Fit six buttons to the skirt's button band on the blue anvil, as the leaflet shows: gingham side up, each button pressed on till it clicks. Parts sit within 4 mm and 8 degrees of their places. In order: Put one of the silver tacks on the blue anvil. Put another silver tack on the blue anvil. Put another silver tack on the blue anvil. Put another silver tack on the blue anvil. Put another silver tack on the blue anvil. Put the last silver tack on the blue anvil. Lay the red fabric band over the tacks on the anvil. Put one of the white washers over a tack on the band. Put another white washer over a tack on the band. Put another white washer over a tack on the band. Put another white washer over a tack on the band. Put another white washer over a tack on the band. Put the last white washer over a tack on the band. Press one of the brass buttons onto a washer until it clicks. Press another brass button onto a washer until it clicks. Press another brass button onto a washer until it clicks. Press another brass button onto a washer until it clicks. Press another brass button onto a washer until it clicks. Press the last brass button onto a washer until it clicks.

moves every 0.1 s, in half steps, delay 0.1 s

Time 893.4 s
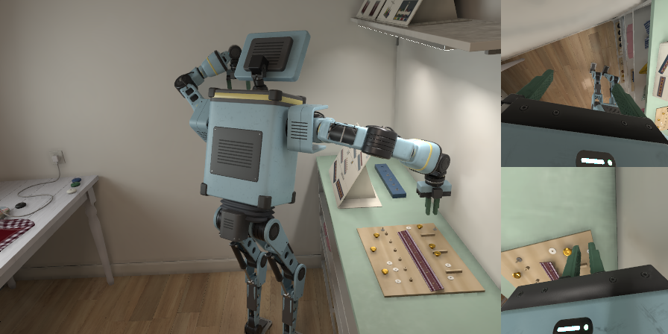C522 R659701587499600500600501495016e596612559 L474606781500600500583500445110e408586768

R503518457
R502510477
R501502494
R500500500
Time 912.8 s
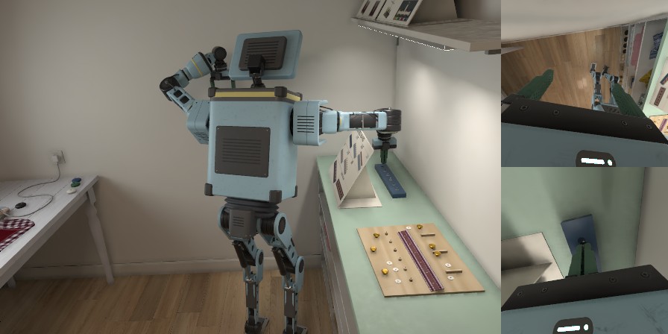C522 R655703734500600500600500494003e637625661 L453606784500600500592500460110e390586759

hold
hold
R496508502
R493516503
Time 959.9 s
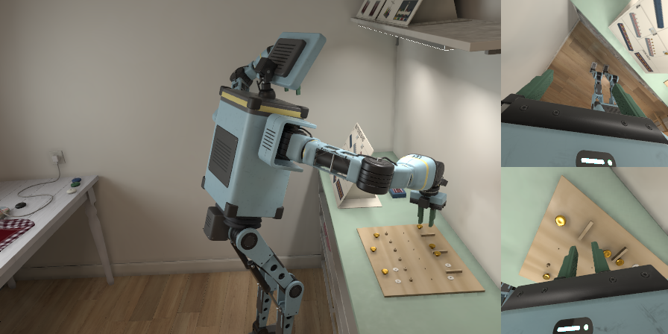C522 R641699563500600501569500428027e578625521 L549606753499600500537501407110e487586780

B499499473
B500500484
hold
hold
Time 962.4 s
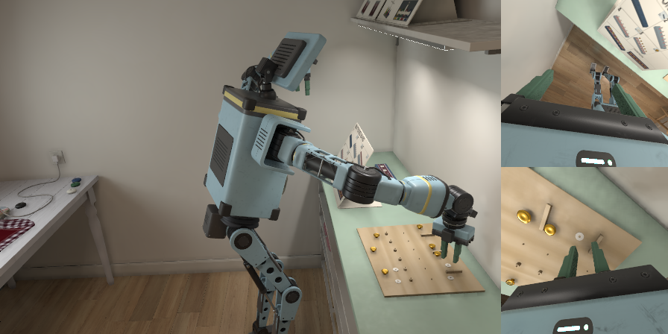C522 R647705524500600500566500424027e573627518 L555606750500600500532500405110e495586780

R506530519
R503532511
R501528504
R500520500
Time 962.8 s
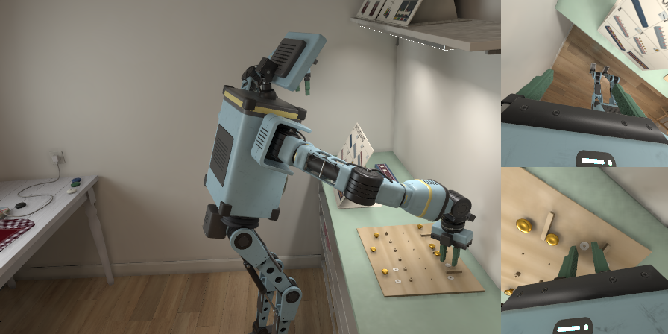C522 R648711527501600500566500425027e575630520 L555606750500600500532500405110e495586780

R498512499
hold
hold
R500500500500500500486
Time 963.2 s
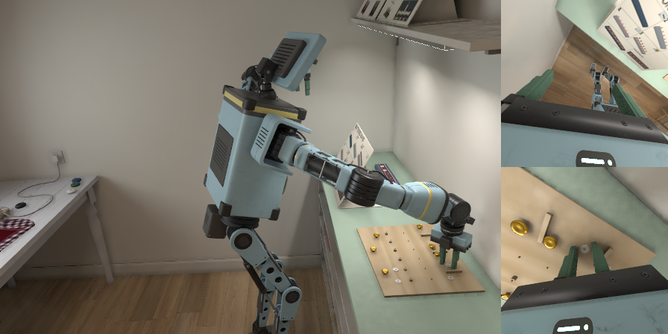C522 R647713527501600500566500425027e575631520 L555606750500600500532500405110e495586780

hold
hold
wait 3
R502482501
R502464501
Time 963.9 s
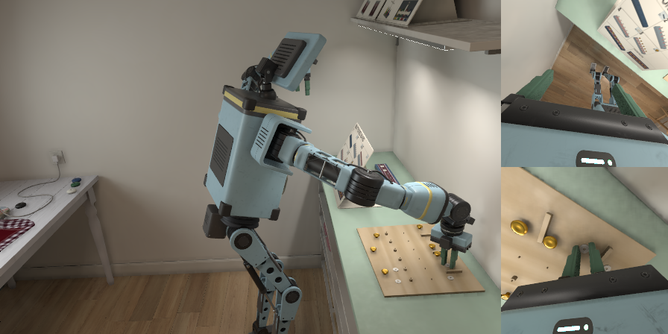C522 R647712527500600500566500425017e574630520 L555606750500600500532500405110e495586780

R499446508
R497440522500498500500
R494454551500496500500
R494476578499496502500
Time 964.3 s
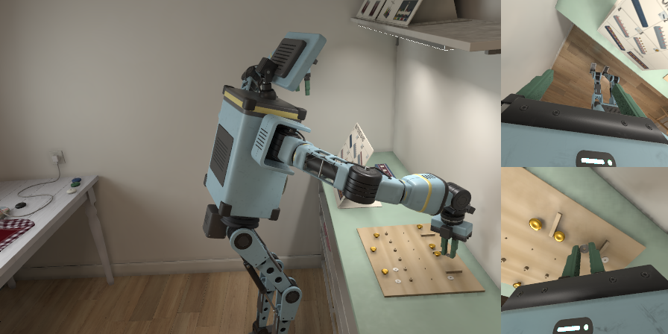C522 R647700533501600500567499425017e573626517 L555606750500600500532500405110e495586780

R493492592499494502500e518496514
R492498596502494501500
R490500594502494501500
R490504594500494500500
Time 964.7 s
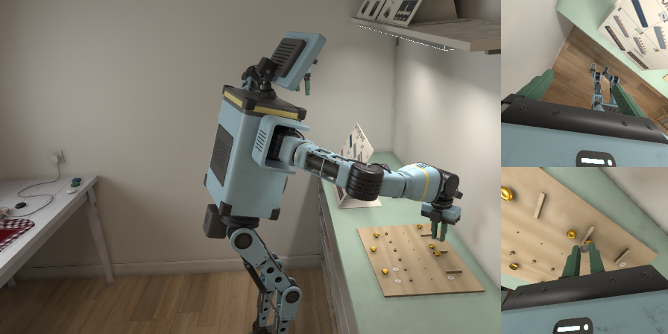C522 R645699554501600500570500428017e577626521 L555606750500600500532500405110e495586780

R493502586500496500500
R495502574502496501500
R495502555500496500500
R496502539
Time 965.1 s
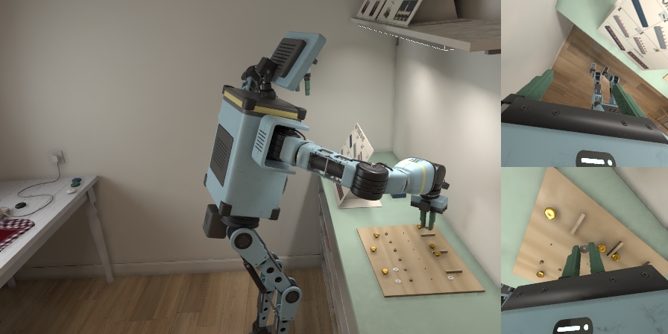C522 R644699570501600500572500431017e581629526 L555606750500600500532500405110e495586780

R498500518
R498500506
R500500500502500501500
hold
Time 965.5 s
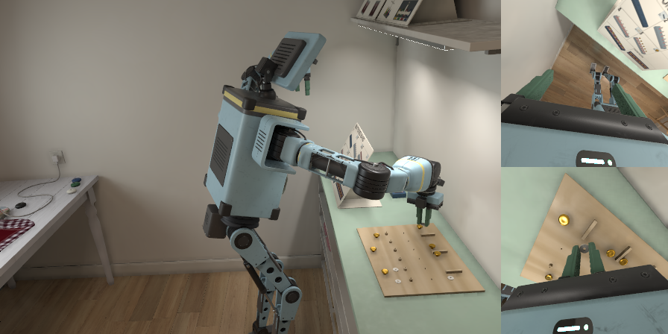C522 R643699572501600500572499431017e582629527 L555606750500600500532500405110e495586780

hold
B500500501
B501501507
B503503517
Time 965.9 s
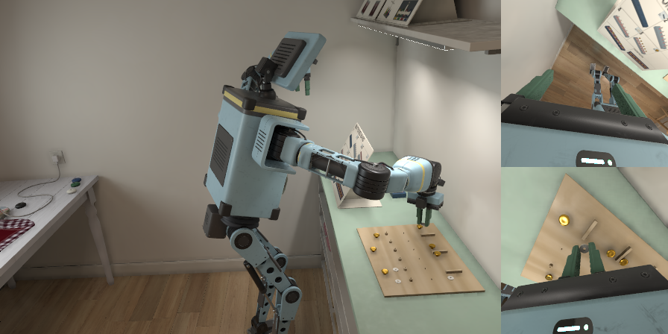C522 R644699573501600501573500431017e583629528 L555606750500600500532500405110e494586780

R499500502 B505506530
B506509542
B508511553
B509512561
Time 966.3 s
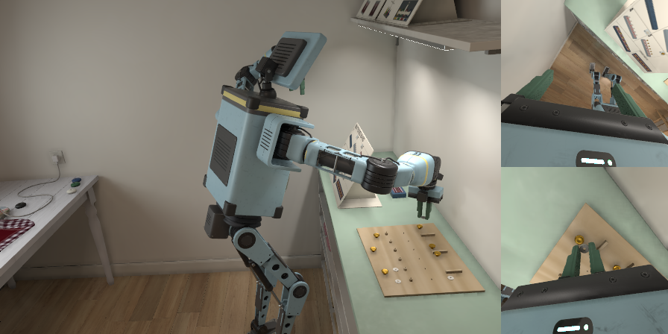C522 R651699592500600501579500439017e597629544 L545606759500600500541501409110e478586784

B510513568
B510514572
B511515575
B511516575
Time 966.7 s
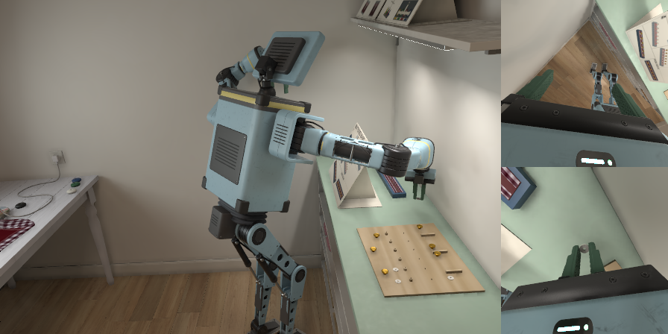C522 R659699634500600501590500457017e617629576 L520606775500600500560500420110e449586785

B510515574
B509514569
B509512562
B508511555
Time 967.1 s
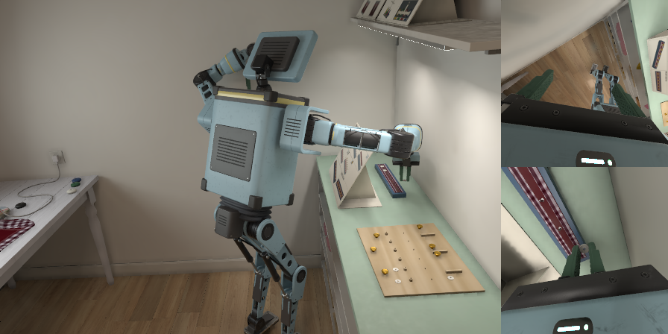C522 R658699678500600500597500478017e630629611 L492606785500600500576500435110e421586780

B507509545
B505506534
B503504522
hold
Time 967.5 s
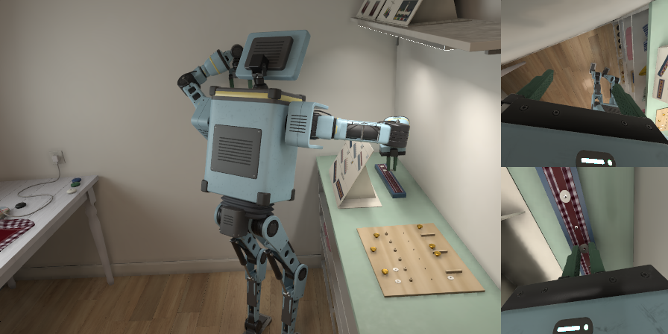C522 R653699703500600500600500490017e633629630 L474606789500600500583500445110e407586775

hold
hold
hold
hold
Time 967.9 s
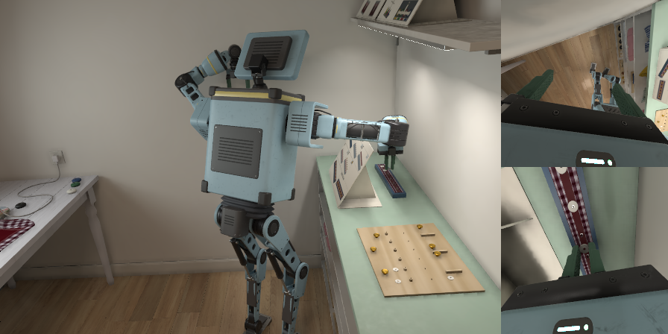C522 R653699704500600501600500491017e633629630 L474606788500600500584500445110e407586774

hold
hold
hold
R499514510
R498528518
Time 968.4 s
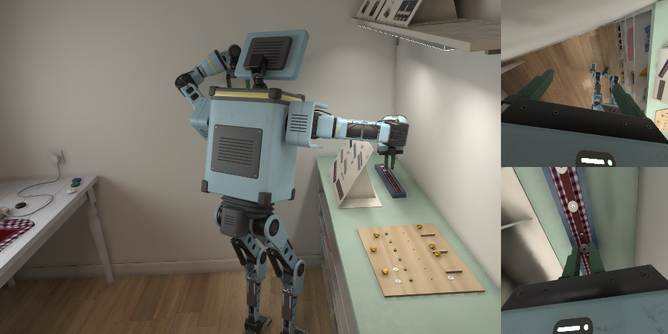C522 R653699704500600501600500491017e633630631 L474606788500600500584500445110e407586775

R497530517
R499522510
R499512503
R500504500
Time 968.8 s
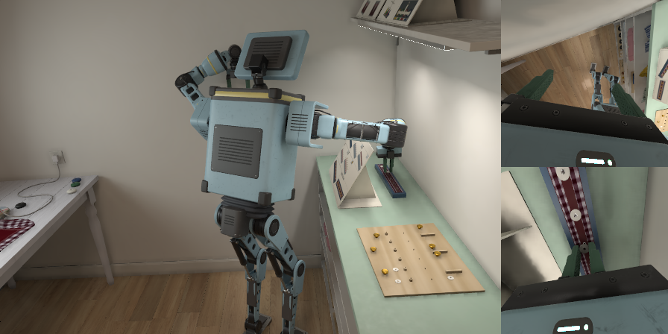C522 R652705708500600501600500491017e633632634 L474606788500600500584500445110e407586775

hold
hold
R501506502
R501512502
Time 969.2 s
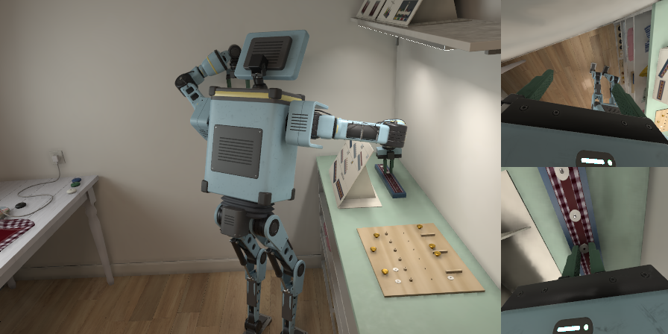C522 R652706708500600501600500491017e633632635 L474606788500600500584500445110e407586775

R500514500
R500512500
hold
R500502500
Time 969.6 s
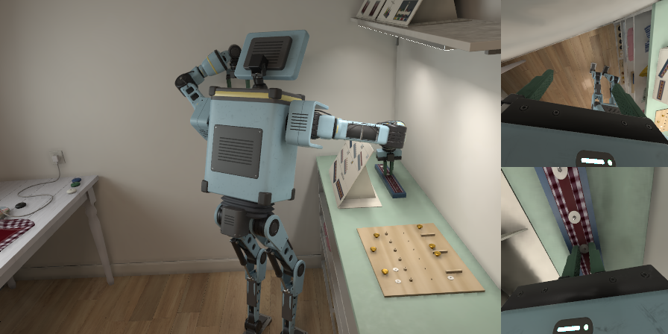C522 R652708708500600501600500491017e633633635 L474606788500600500584500445110e407586775

hold
hold
R500500500498500501510
hold
hold
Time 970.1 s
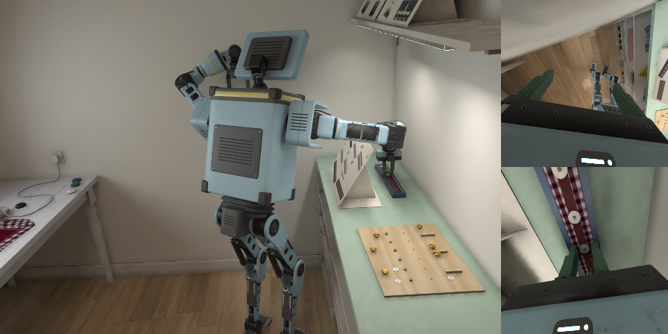C522 R652708708500600500600500491027e633633636 L474606788500600500584500445110e407586774

hold
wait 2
R500482500
R499464496
R502454477500502500500
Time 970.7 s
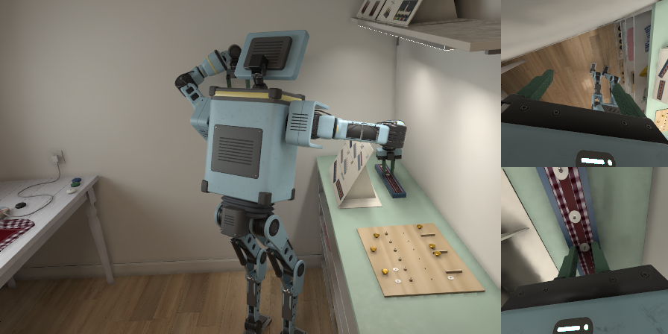C522 R652703707500600500600500491027e633632634 L474606788500600500584500445110e407586775

R501458451500504500500
R503476421500506500500
R504494401500506500500
R503502400500506500500
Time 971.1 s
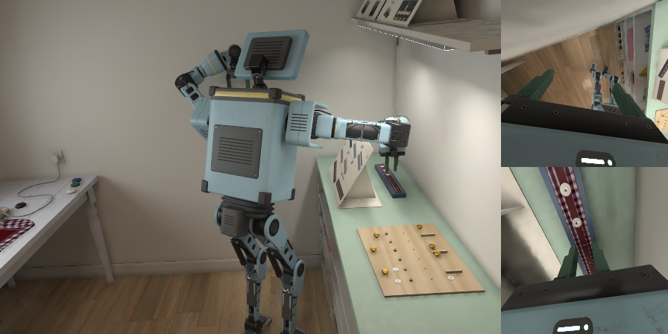C522 R653699691500600500599500487027e632626619 L474606788500600500584500445110e407586775

R504502411500506500500
R502502431498506501500
R501502451
R501502476
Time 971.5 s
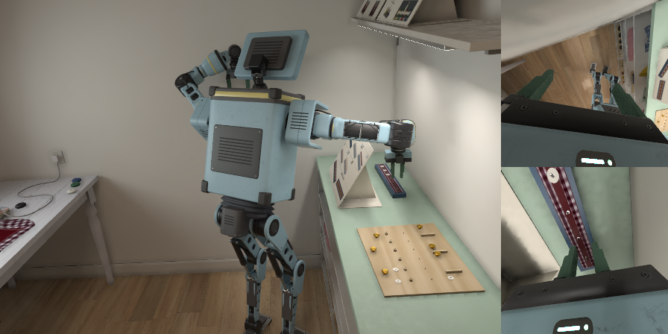C522 R654699676500600500599500483027e628622606 L474606788500600500584500445110e407586774

hold
R500500500
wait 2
B499499494
B498498485
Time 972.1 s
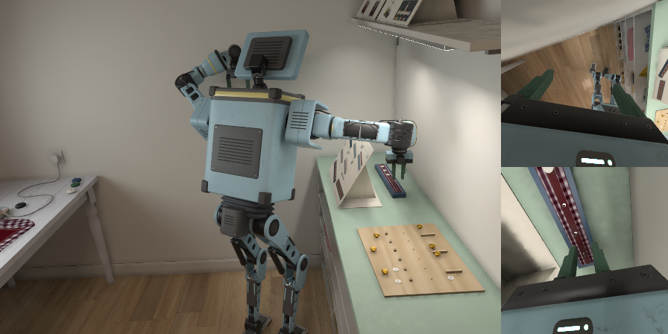C522 R654699675500600500599500483027e628622604 L474606788500600500584500445110e408586775

B497496474
B496494464
B495493454
B494492446
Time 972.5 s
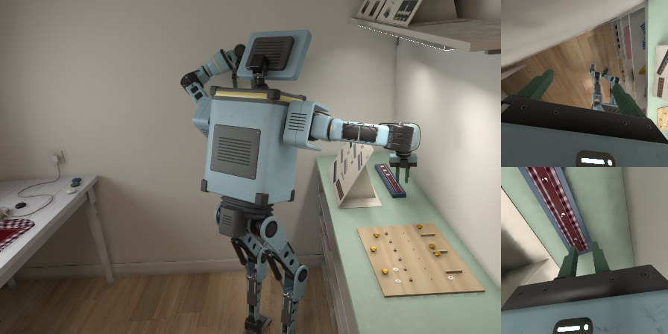C522 R655699658500600500597500474027e622622588 L486606787500600500578500438110e421586780

B493491438
B492490432
B491490427
B491489425
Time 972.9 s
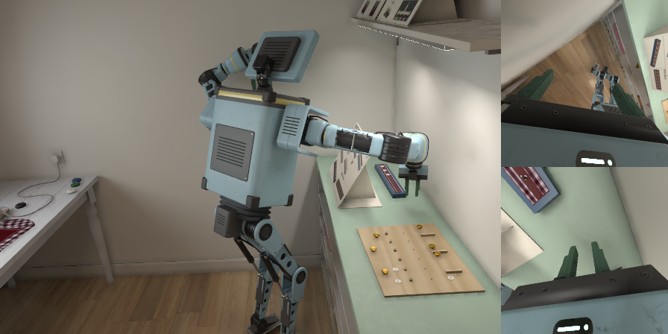C522 R653699621500600500590500456027e605622558 L512606781499600500565500424110e448586787

B491489423
B491489422
B491489423
B491489426
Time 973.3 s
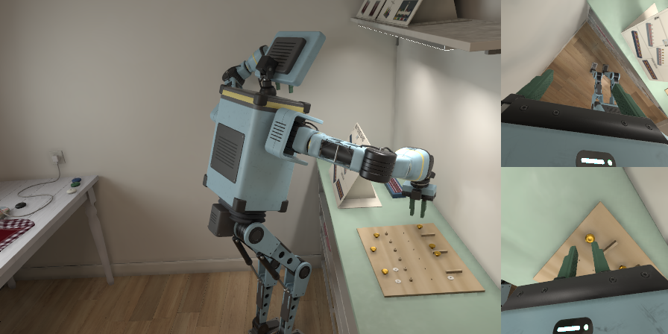C522 R640699578500600500577500436027e579622528 L541606767499600500545500411110e481586788

B492490430
B492491436
B493492443
B495493451
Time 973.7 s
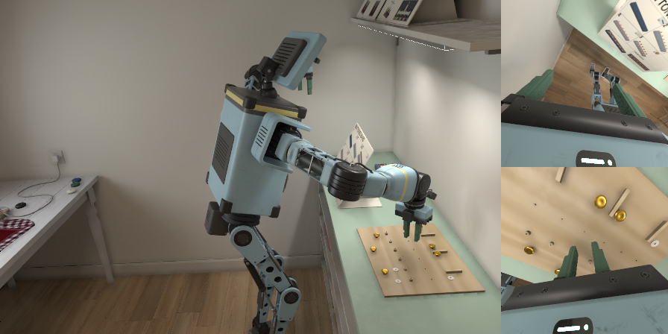C522 R621699544500600500562500421027e552622508 L563606749499600500525501403110e507586783

B496494460
B497495470
B498497481
B499499491
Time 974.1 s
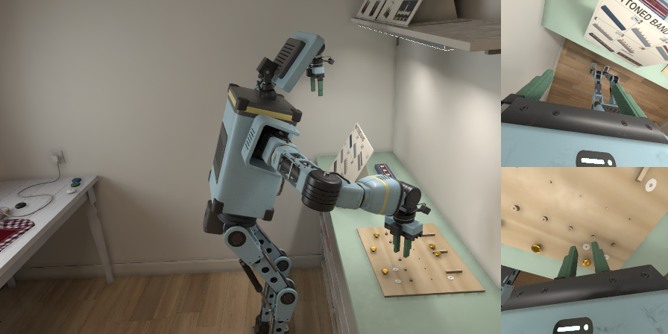C522 R607699527500600500552500415027e538622501 L574606737500600501514501401110e520586778

hold
R500500502500502500500
hold
R500500498
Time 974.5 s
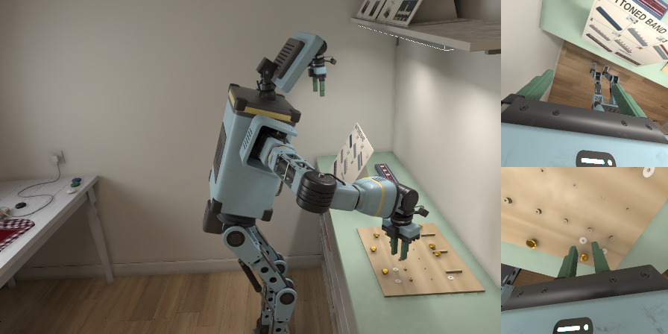C522 R606699527500600500551500414027e537622500 L574606737500600500513500401110e520586778

hold
hold
hold
R496518501
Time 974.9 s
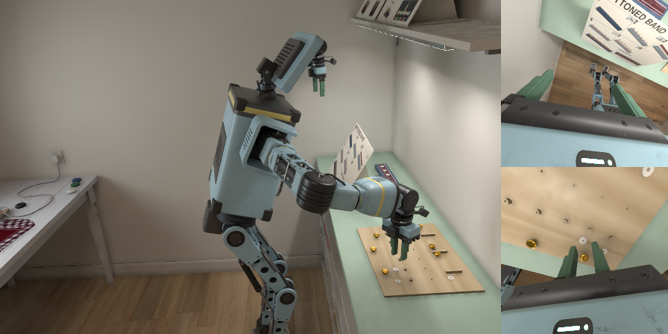C522 R606699526500600500551500414027e537622500 L574606737500600500513500401110e520586778

R490538501
R490550501
R494548501
R496540501
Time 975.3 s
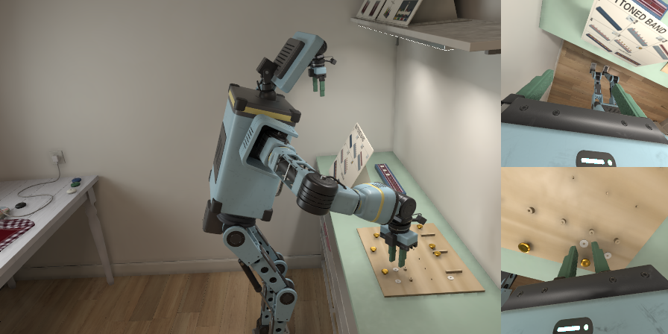C522 R605709527500600500551500414027e538624501 L574606737500600500513500401110e520586778

R498528500
R500514500
R500504500
hold
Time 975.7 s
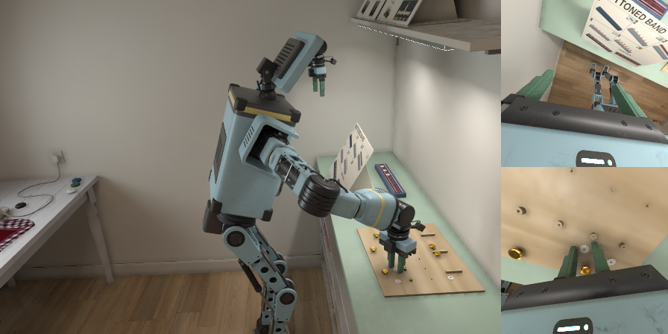C522 R605712527500600500551500414027e539625501 L574606737500600500513500401110e520586778

R500500500500500500486
hold
hold
hold
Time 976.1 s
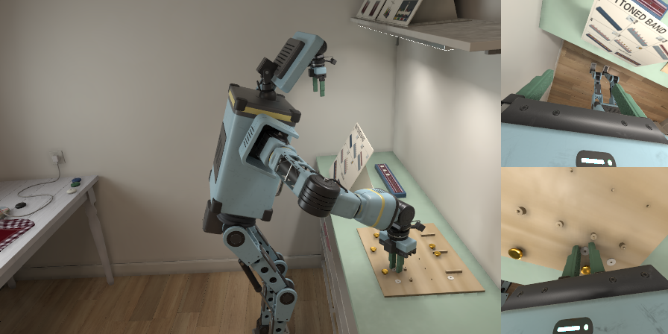C522 R605712527500600500551500414017e539625501 L574606737500600500513500401110e520586778

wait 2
R500482500
R500464500
R506450501500502500500
R514446500500504500500
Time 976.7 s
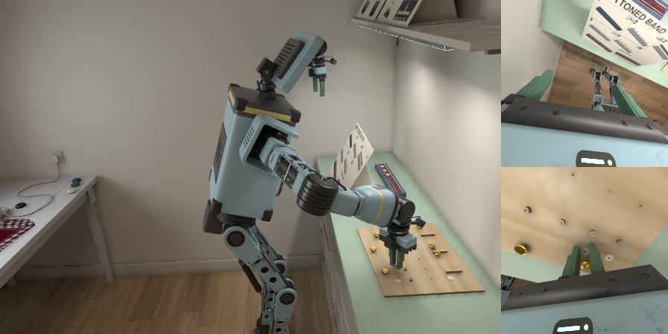C522 R605704527500600500550500414017e537623501 L574606737500600500513500401110e520586778

R532456500500506500500
R546474502500508500500
R544490502500510500500
R534498500500508500500
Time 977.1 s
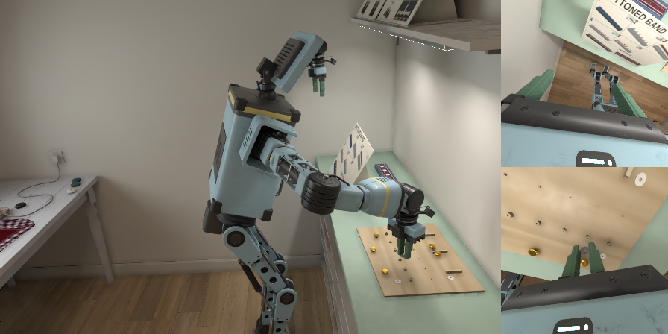C522 R613699527500600500545500411017e542624503 L574606737500600500513500401110e520586778

hold
R504500499
hold
hold
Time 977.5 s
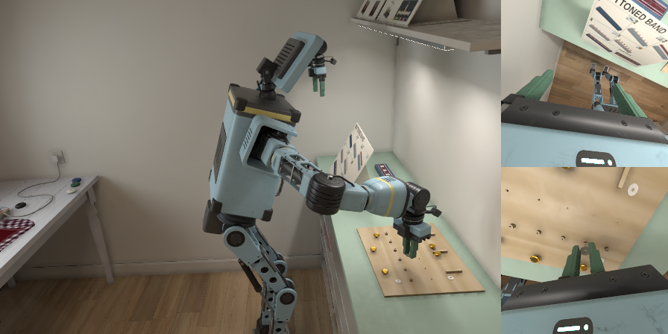C522 R615699527500600500544500410017e544625503 L574606737500600500513500401110e520586778

hold
B500500505
B500500513
B500500523
B501501532
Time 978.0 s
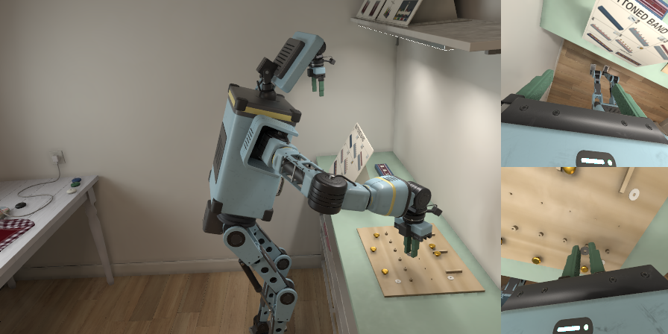C522 R618699530500600500547500411017e549625505 L572606739500600500516500401110e515586779

B501501541
B501501549
B500501556
R500500500 B500501562
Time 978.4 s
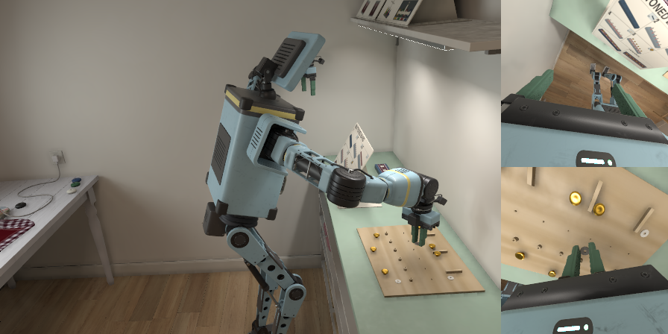C522 R634699552500600500560500420017e568625516 L555606751500600500531500405110e495586782

B501500567
B501501572
B501501576
B501501579
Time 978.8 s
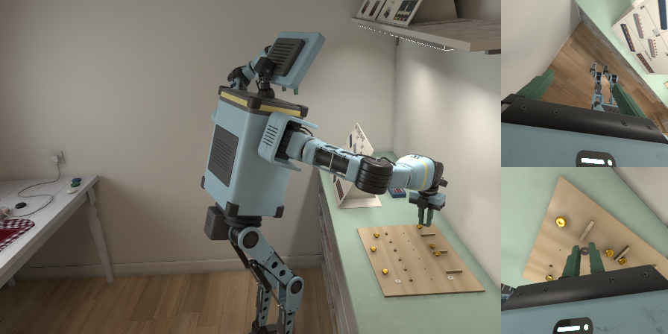C522 R649699580500600500574500432017e594625536 L534606761500600500549500413110e464586779

B501501580
B501501581
B501501580
B501501576
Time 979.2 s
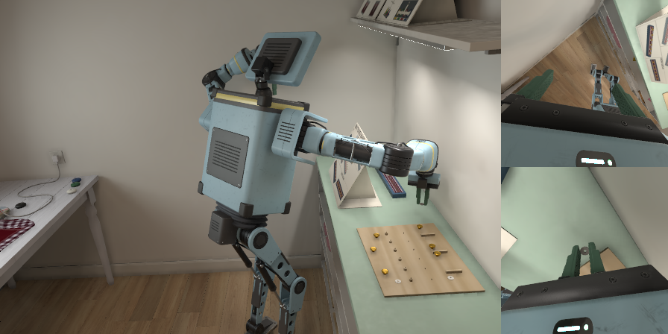C522 R659699622500600500588500453017e617625565 L503606769500600500569500427110e431586769

B501501573
B501501569
B501501564
B501501557
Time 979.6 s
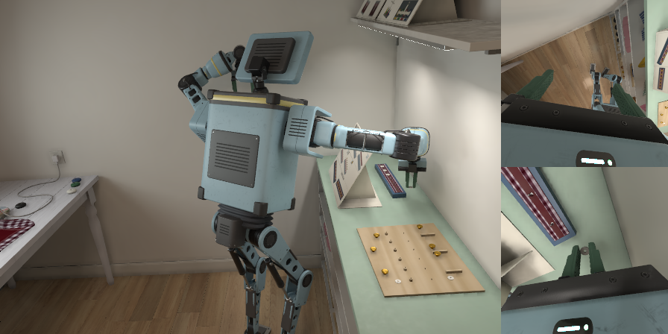C522 R659699659500600500596500473017e630625594 L475606769500600500583500444110e406586754

B501501551
B500501543
B500500534
B500500525
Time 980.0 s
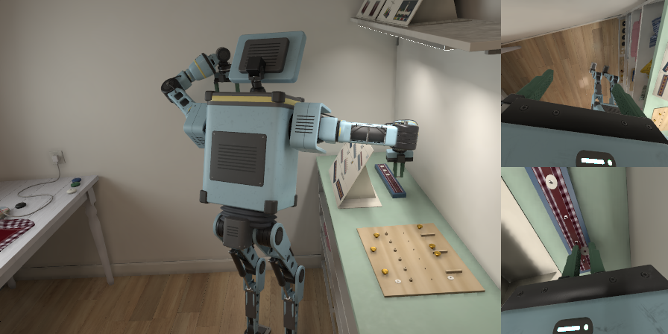C522 R655699684500600500599500488017e635625613 L456606765500600500590500457110e391586742

B500500517
hold
hold
hold
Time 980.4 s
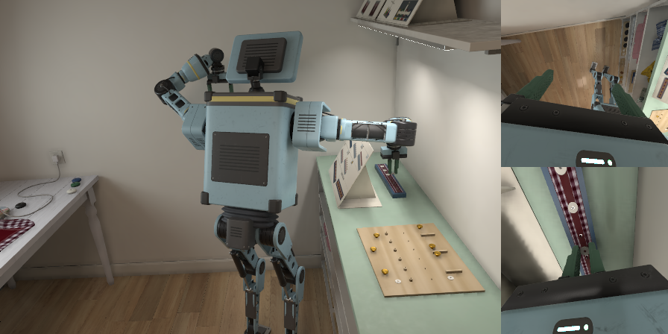C522 R653699691500600500600500492017e636625617 L451606764500600500592500461110e388586739

hold
hold
R498502510500498500500
R495504519500496500500
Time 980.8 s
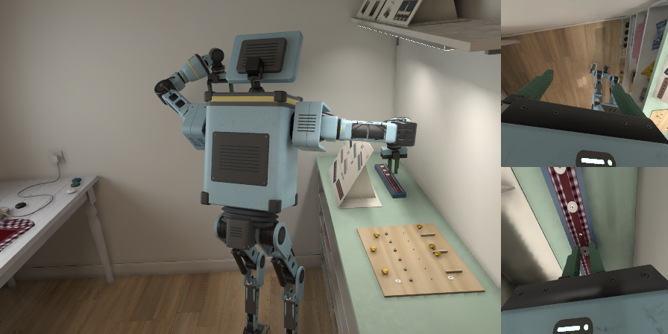C522 R653699691500600500600500492017e636625618 L452606764500600500592500460110e388586739

R494506522
R495504519500498500500
R497502512
hold
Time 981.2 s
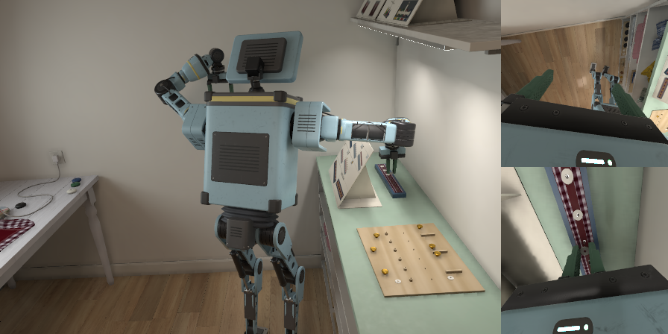C522 R652700695500600500600500494017e636627621 L452606764500600500592500460110e388586739

hold
hold
hold
R499518498
R501534497
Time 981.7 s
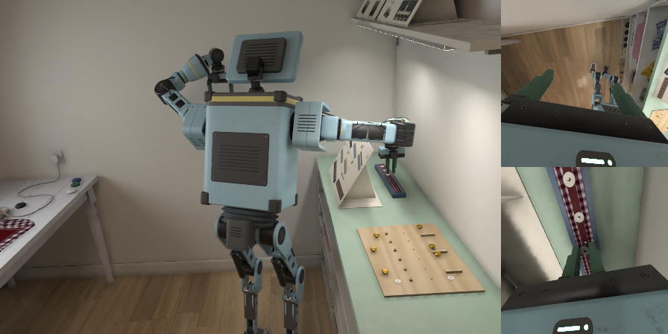C522 R652702695500600500600500494017e636627622 L451606764500600500592500460110e388586739

R501532497
R500522500
R500516500
R499514498499498498500
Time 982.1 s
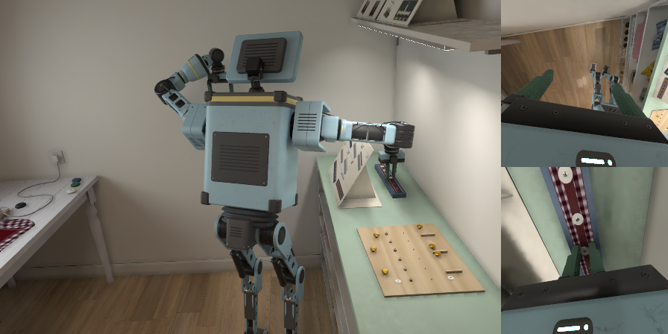C522 R652707695500600500600500494017e636629623 L452606764500600500592500460110e388586739

hold
R500504500
hold
R500500500
R500500500500502500510
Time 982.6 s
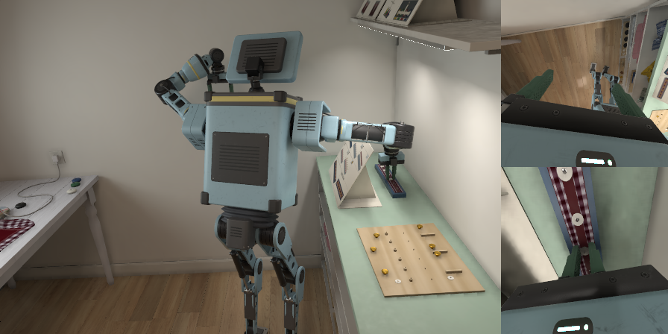C522 R652708695500600500600500495017e636630623 L451606764500600500592500460110e388586739

hold
hold
hold
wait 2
R500482500
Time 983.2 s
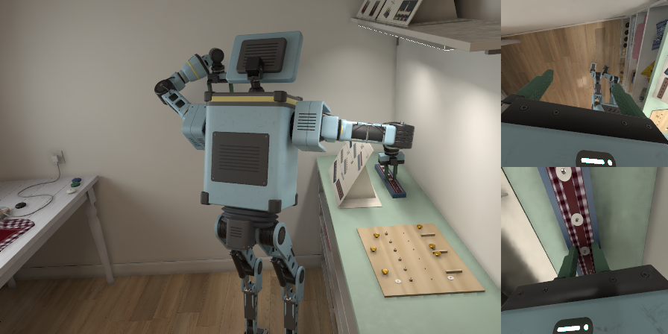C522 R652708695500600500600500494027e636630623 L452606764500600500592500460110e388586739

R499464498500498500500
R497454488500496500500
R493456475500492500500
R491472458500486500500
